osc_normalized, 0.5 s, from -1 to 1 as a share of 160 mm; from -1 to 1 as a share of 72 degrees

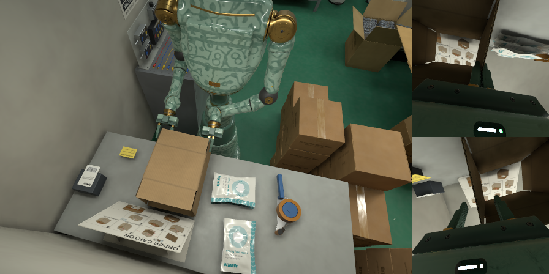R 398 -215 143, 95 6 -30, -6 100 1, 60. L 391 43 121, 94 6 -33, -6 100 1, 3. Base. Camera 862 184 1148, -46 -15 -87, -29 96 -2

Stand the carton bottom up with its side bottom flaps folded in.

[-0.014, -0.017, -0.038, -0.005, 0.023, -0.012, -0.08, 0.000, 0.000, 0.000, 0.000, 0.000, 0.000, 1.00, 0.000, 0.000, 0.000]
